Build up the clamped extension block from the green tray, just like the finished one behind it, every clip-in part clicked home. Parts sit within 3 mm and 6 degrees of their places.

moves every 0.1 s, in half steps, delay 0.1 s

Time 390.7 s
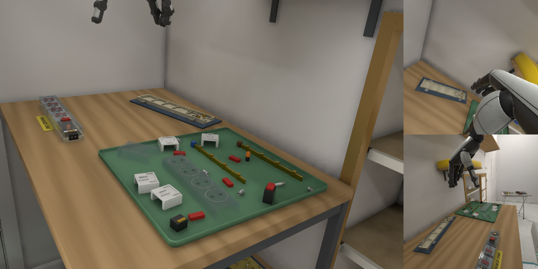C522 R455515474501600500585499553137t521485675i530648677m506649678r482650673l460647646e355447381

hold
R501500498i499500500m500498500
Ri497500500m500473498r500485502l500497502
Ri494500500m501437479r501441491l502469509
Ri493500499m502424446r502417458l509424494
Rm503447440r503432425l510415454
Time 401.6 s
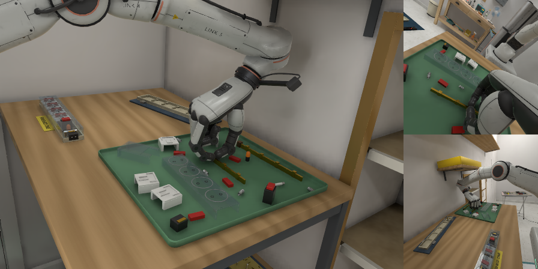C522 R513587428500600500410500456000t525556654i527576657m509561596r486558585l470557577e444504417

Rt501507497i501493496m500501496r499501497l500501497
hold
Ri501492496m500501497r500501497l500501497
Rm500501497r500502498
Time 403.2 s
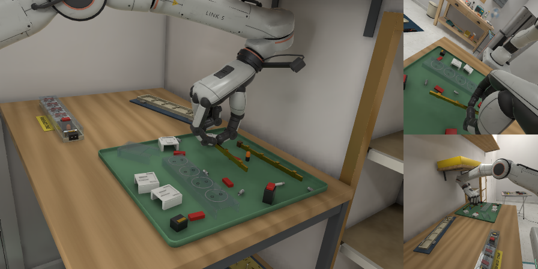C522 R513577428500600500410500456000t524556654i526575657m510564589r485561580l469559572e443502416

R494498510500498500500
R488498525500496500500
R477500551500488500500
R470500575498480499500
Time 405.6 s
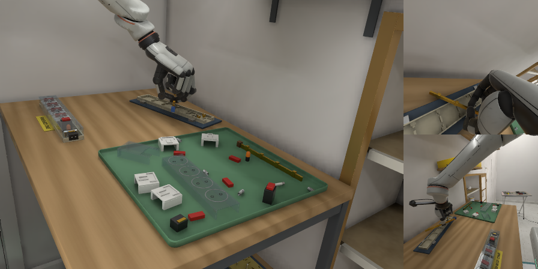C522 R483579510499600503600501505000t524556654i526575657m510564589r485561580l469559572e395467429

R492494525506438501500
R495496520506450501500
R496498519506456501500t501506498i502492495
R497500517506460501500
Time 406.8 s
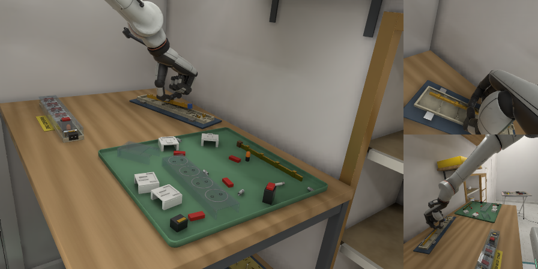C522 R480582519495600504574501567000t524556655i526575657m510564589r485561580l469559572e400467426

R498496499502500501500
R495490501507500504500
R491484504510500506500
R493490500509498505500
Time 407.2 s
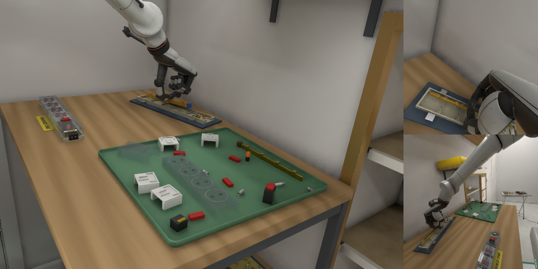C522 R478581520493599508574500567000t524556655i526575657m510564589r485561580l469559572e400467425

R498498499
R499506497
R498506499
R499508497
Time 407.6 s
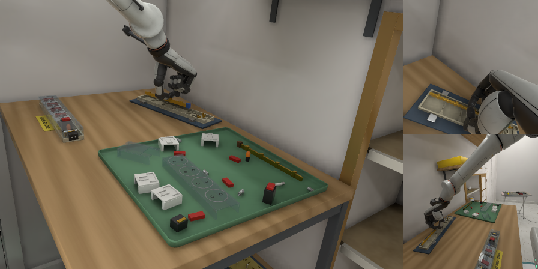C522 R478582521491599509573500568000t524556655i526575657m510564589r485561580l469559572e400467425

R501508498
R499508497
R498504499
R498502499
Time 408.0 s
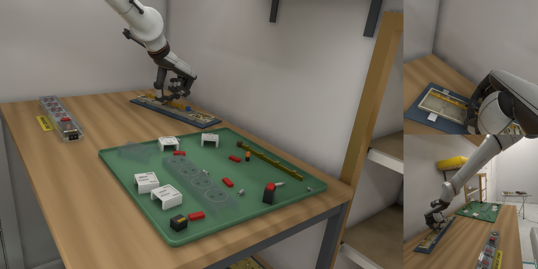C522 R478583521491599509573500568000t524556655i526575657m510564589r485561580l469559572e401468426

hold
hold
R500502500
R499502502
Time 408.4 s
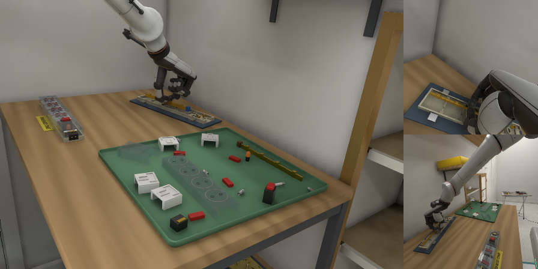C522 R478583521492599509573500568000t524556655i526575657m510564589r485561580l469559572e401468426

hold
Rt503508496
hold
hold
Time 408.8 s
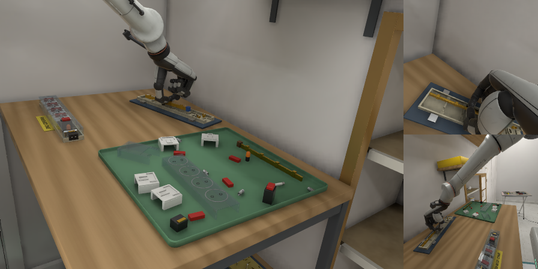C522 R478584521491599509573500568000t524556655i526575657m510564589r485561580l469559572e401468426

R499500497
hold
hold
R499498497
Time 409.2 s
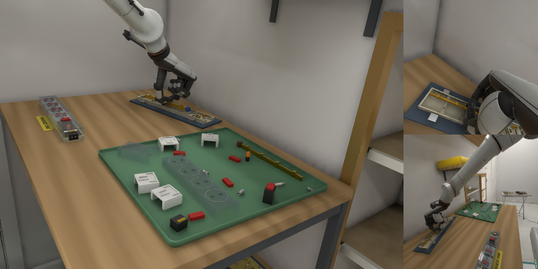C522 R478584521491599509573500568000t524556655i526575657m510564589r485561580l469559572e401468427

hold
hold
hold
Ri501493496
hold
R500498496
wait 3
Rt501504498i501496498
Rt500499500i500499500
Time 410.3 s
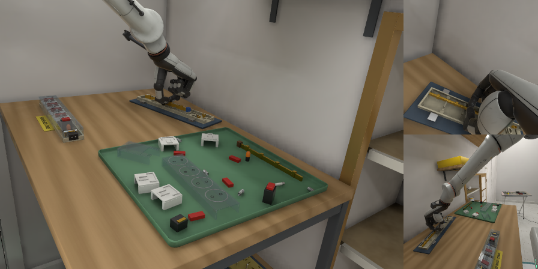C522 R478584521491599509573500568000t524556655i526575657m510564589r485561580l469559572e401468426

Ri500501500
Rt500498500i500502500
Rt500497500i499505500m500499502r500499501l500499501
Ri499505500m500499506r500500504l501498504
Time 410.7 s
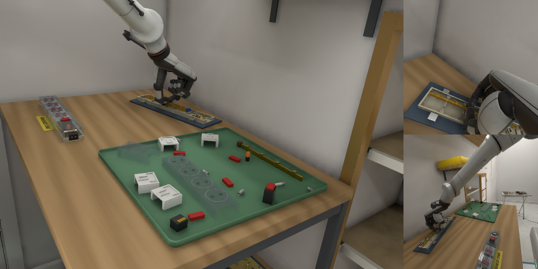C522 R478584521491599509573500568000t524554655i526576657m510564589r485561580l469559572e401468426

Rm500499508r500498505l501498504
Rt500500499m499499510r501496506l501497505
Ri500500499r500498508l501499507
Rm499500507l501499506
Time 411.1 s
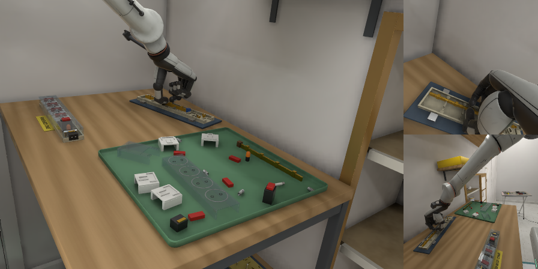C522 R478584521491599509573500568000t524553655i526581657m509562600r486557588l469555579e401468426

Rm500500503r500501505l500501504
Rm500500503r500500503l500500503
Rm500500502
hold
hold
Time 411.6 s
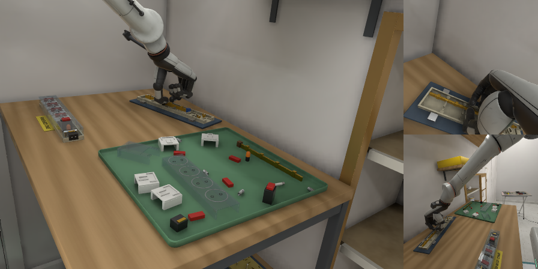C522 R478584521491599509573500568000t524553654i526581657m509561604r486557593l469556585e401468426

R501490494t501497500i500502500m500501501
R503484488500502500500
R511478469t500498500
R521478448500504500500
R532480421501508498500
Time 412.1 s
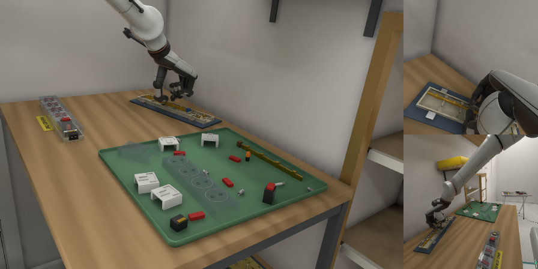C522 R479582518492599509574500567002t525550655i526583657m509562605r486557594l469556585e400467424

R539486400500510500500
R544490389498514499500
R547494384498520499500
R546496381497524501500
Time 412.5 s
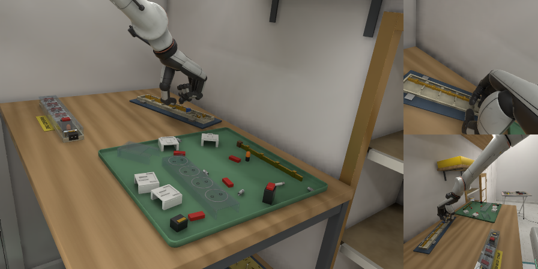C522 R489579495494599510580499560002t524550654i526583657m509562605r486557594l469556585e398462413

R545496383496528500500
R546496381496536500500
R546496381496540500500
R543496391494540499500
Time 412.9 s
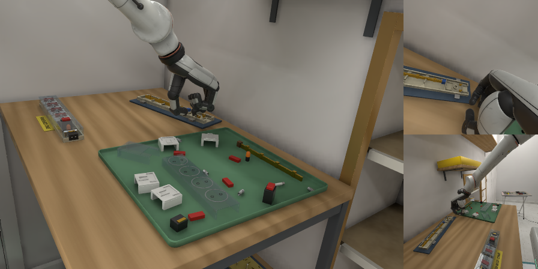C522 R499578470496599511592500539002t524550654i526583657m509562605r486557594l469556585e396460406

R539496400494540499500
R537494408494542499500
R535496412492544498500
R535496416492544498500
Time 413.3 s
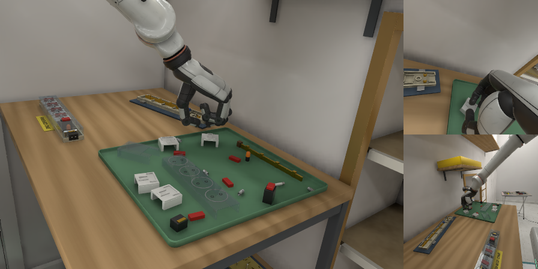C522 R508578449498599510600501509002t524550654i526583657m509562605r486557594l469556585e395459403

R538496407494552499500
R544496393493564500500
R546496390490572501500
R547494391490576501500
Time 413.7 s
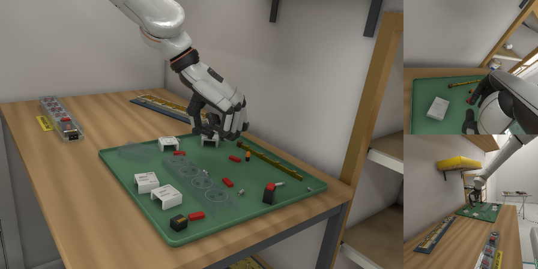C522 R516577428501600508595501467002t524550654i526583657m509562605r486557594l469556585e400461403

R547494395490576501500
R544496401492576502500
R544500412492574502500
R546502429494566503500
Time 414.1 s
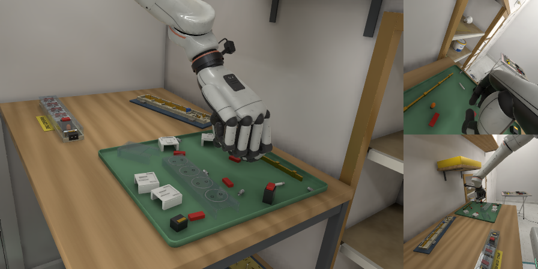C522 R526576406502600504562502422002t524550654i526584657m509562605r486557594l469556585e413467404

R550504457494550503500
R555508486494534503500
R552514510495518501500
R545516522498506499500
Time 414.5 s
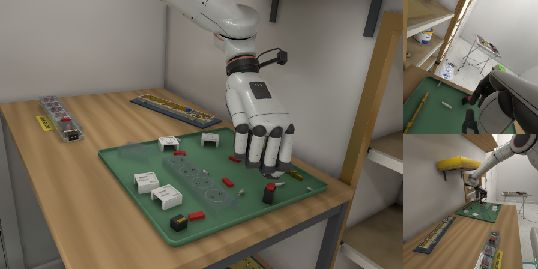C522 R537578398500600501533501406002t524550654i526584657m509562605r486557594l469556585e428480406

R532514521
R518510513
R508506507
hold
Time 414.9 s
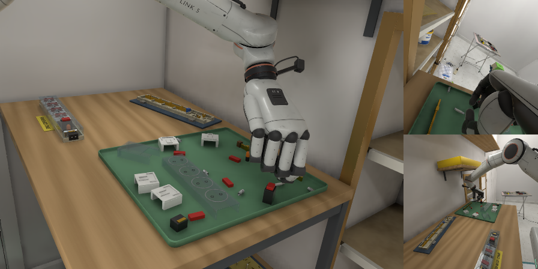C522 R543581401500600500532500405002t524550654i526584657m509562605r486557594l469556585e433485408

R499498502
hold
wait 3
R497498501
hold
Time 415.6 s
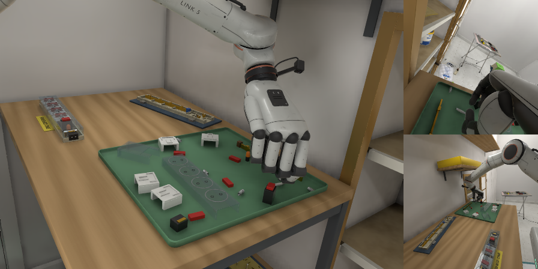C522 R543581402500600500532500405002t524550654i526584657m509562605r486557594l469556585e433485408

hold
R504506505
R508514509499502502500
R508520509
R505522507
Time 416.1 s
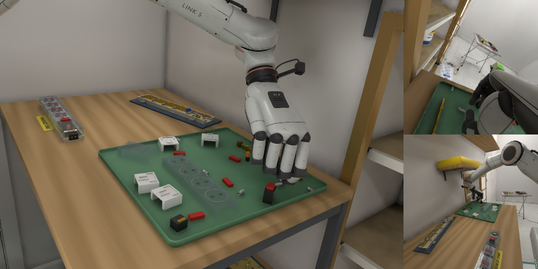C522 R545583403500600500531500405002t524550654i526584657m509562605r486557594l469556585e435488410

R501518503
R498516499
R498512499
R498508499
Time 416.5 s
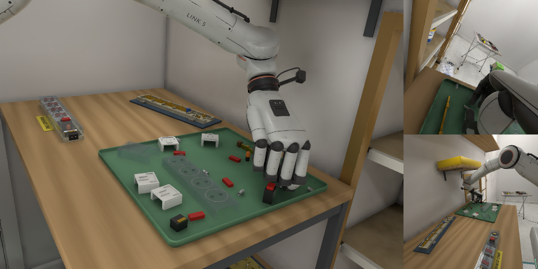C522 R545588404500600500531500405002t524550654i526584657m509562605r486557594l469556585e436490410

hold
hold
R497494501
R497482501r500500501
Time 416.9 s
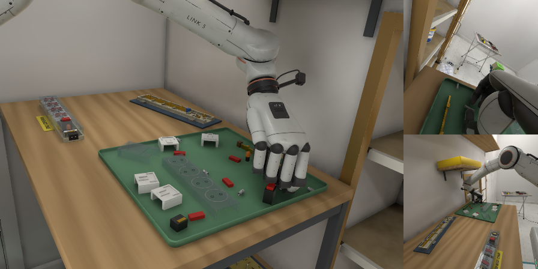C522 R545588404499600499531500405002t524550654i526584657m509562605r486557594l469556585e436490410

R498472499
R498470496
R493476492
R488482488500498500500
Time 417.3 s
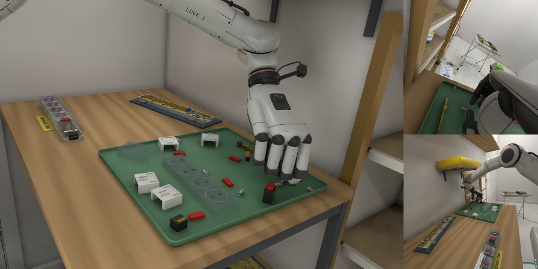C522 R545582403500600500531500405002t524550655i526584657m509562605r486557594l469556585e435487409

R491490492
hold
hold
hold
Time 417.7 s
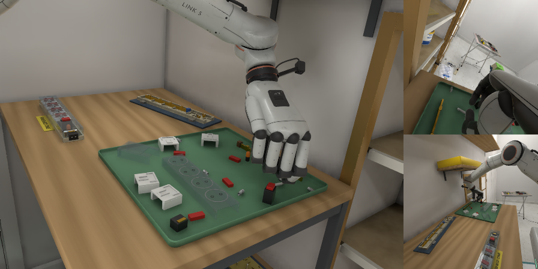C522 R544581402500600500532500405002t524550655i526584657m509562605r486557594l469556585e434486409

R502504504
R507512508499502497500
R507518508
R506518506
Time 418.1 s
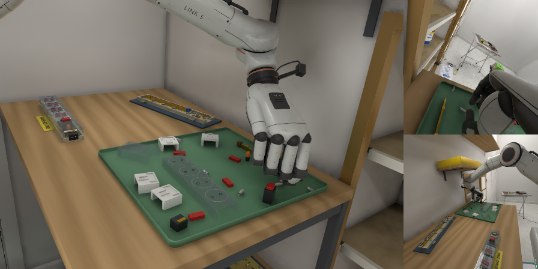C522 R545584404501600500531499405002t524550655i526584657m509562605r486557594l469556585e435488410

R503516502
R498516499
R497512498
R498508499
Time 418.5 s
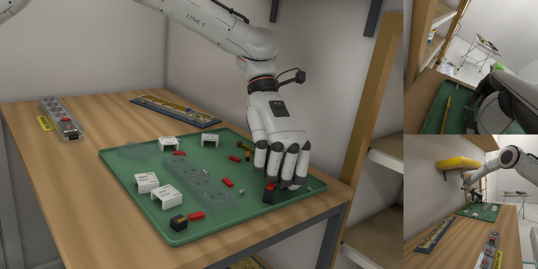C522 R546588404501600499531499405002t524550655i526584657m509562605r486557594l469556585e436489410

hold
Rr500500499
hold
R497502501502500501500
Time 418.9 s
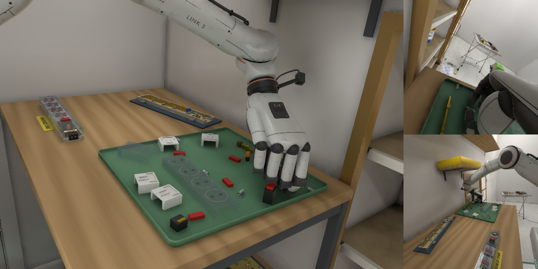C522 R546588404501600499531499405002t524550655i526584657m509562605r486557594l469556585e436490410

hold
hold
R498492499
R498482499
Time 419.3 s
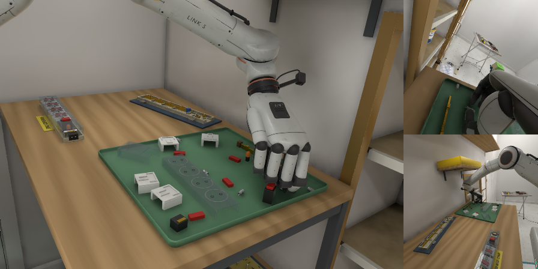C522 R546588404500600499531499405002t524550655i526584657m509562605r486557594l469556585e437490410

R498472499
R496470500
R486476496
R477484491
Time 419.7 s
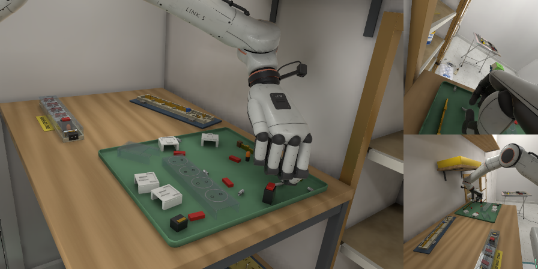C522 R545582404500600500531500405002t524550655i526584657m509562605r486557593l469556585e434487410

R483490493
R492494498
hold
hold
R498494499500494500500t500497500i499503500
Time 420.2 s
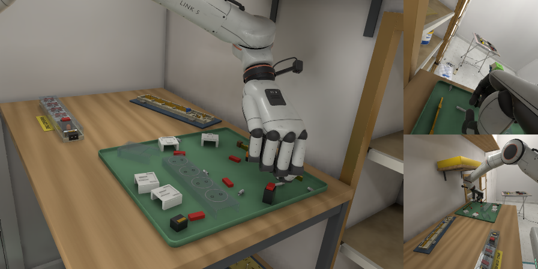C522 R543581403500600500531500405002t524550655i526584657m509562605r486557593l469556585e433485409

R499490497500486500500t500492500i499508500
R498486492500472500500t500491500i499508500
R497486489500456500500t500494500
R497484485501442498500
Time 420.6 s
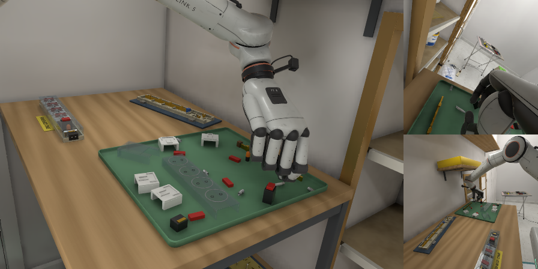C522 R543580402500600499546500411014t524542655i525591657m509562605r486557593l469556585e428479406

R497484485501432498500
R498486483501424498500
R498486483504426498500
R497488485504440498500
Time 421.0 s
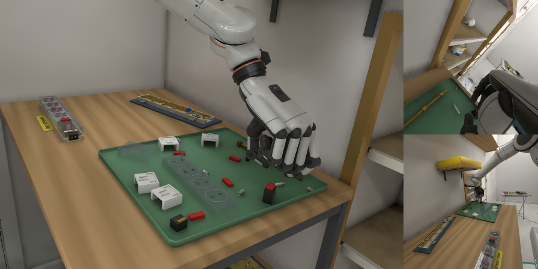C522 R543577399499600499584500446015t524541655i525592657m509562605r486557593l469556585e419470399

R498488487504454498500
R499492490503460499500
R497492489501460498500
R497492489501464498500
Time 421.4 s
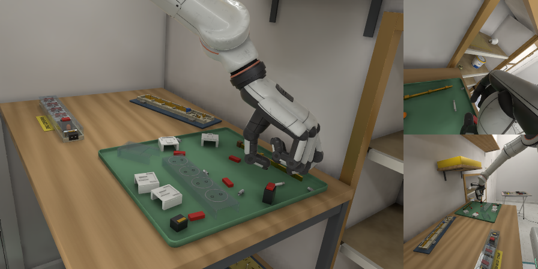C522 R543576397499600499597500476015t524541655i525592657m509562605r486557593l469556585e416469395

R499490490503466499500
R499492490503466499500
R499494490503464499500
R498494492503462499500
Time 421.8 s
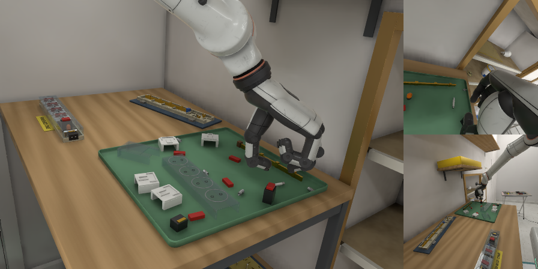C522 R542575394500600498600500506015t524541655i525592657m509562605r486557593l469556585e416469391

R499492490503462499500
R499490490503462499500
R499492490504460500500
R499492490504450500500
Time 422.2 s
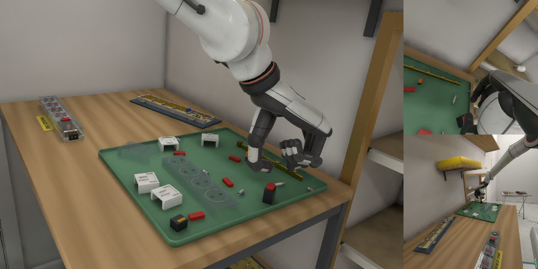C522 R542574393500600498595500531015t524541655i525592657m509562605r486557593l469556585e418470388

R500490488503442499500
R499492486503438499500
R497496485503436502500
R498502487503442502500
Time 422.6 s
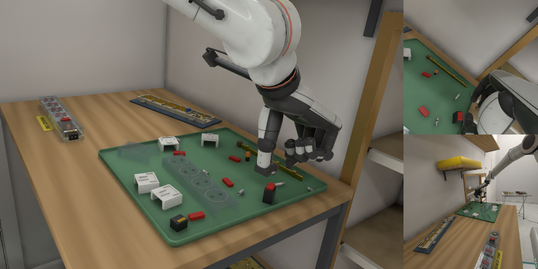C522 R542572390501600498571500571015t524541655i525592657m509562605r486557593l469556585e427478381

R497510489503456502500
R497514494503472502500
R497514498502486501500
R497510501
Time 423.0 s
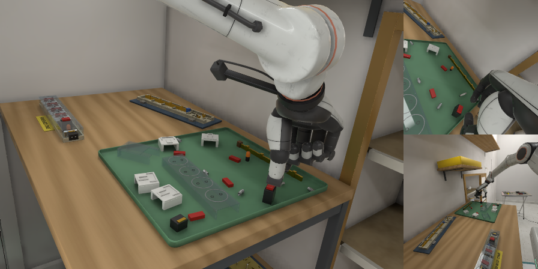C522 R542574388501600500548500588015t524541655i525592657m509562605r486557593l469556585e433485378

R497504501
hold
hold
hold
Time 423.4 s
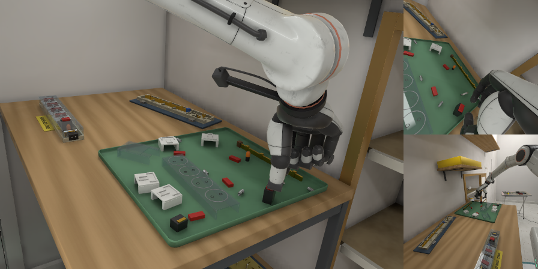C522 R543576388501600500547500588015t524541655i525592657m509562605r486557593l469556585e434486378

R488508505499498502500
R481516510
R481514510
R485508505502500501500
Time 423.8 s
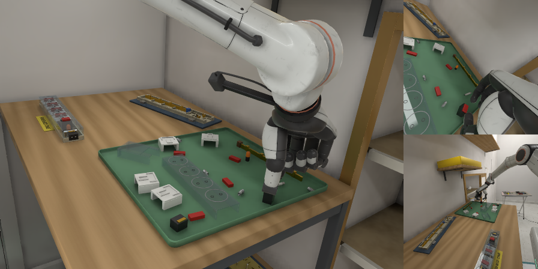C522 R540579389500600499546501589015t524541655i525592657m509562605r486557593l469556585e433485378

R492520502
R497534501
R497528501
R497512501
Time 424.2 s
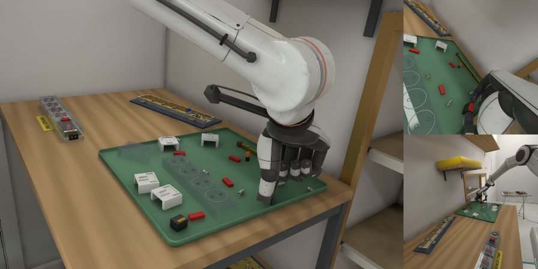C522 R539584390499600500546500589015t524541655i525592657m509562605r486557593l469556585e434486378

hold
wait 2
Rt500507500i500495500
hold
Ri500495500
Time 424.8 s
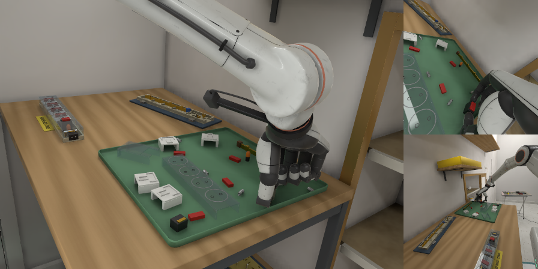C522 R539585390499600500546500589013t524542655i525591657m509562605r486557593l469556585e434486378

Rt500500499i500497498
Rt501505497i502492496m500500497r500500497l501500497
Rt502511494i503487493m500499495r500500496l501501496
R497496501t502513494i503487493r500500496
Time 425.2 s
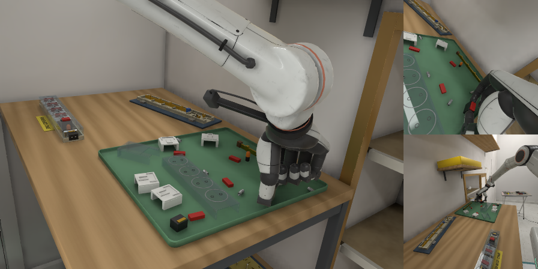C522 R539585390499600500546500589009t524545654i525588656m509562603r486557592l470556583e434486378

R497492501t501514495i502486494m500500495r500500496l501501496
R497486501m500500495r500500496
R497480501m500500496r500501496l501501497
R498474499m500500496r500501496l500501497
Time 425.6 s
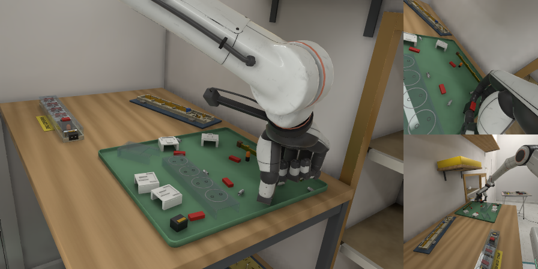C522 R539583390499600500546500589008t524546654i525587656m509561597r486557587l470557578e434486378

R498468499m500500496r500501496l500501497
R497466501m500500496r499501496l500501497
R497466501m500501497l500501497
R497474501m500501497r499502498
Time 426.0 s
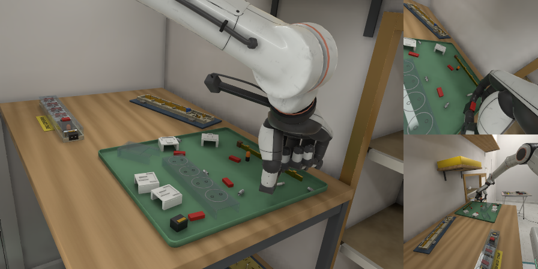C522 R539578389500600500546500589007t524546654i525587656m509561592r486558582l470558575e433484378

hold
Rm500502498r500502498
hold
hold
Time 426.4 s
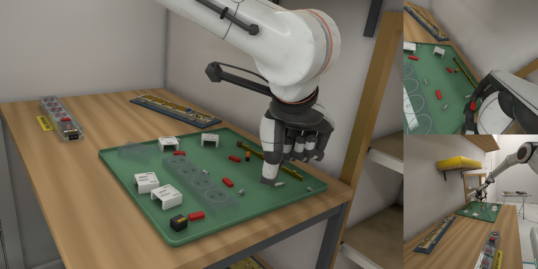C522 R539575390499600500546500589009t524546654i525587656m509564589r486560580l469559573e432484378

R494498510
R487498522498500499500
R475496543497502498500
R465494565497504498500
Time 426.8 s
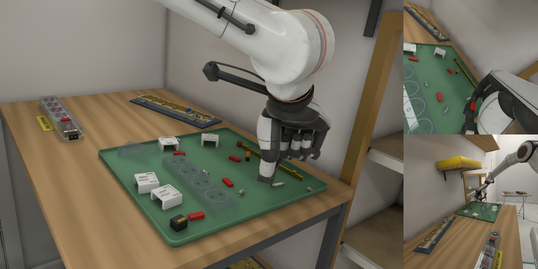C522 R537575394500600499546501589009t524546654i525587656m509564588r486560580l469559573e430480381

R454496587495506497500
R446498601496508495500
R440496606496508495500
R439496608495506497500
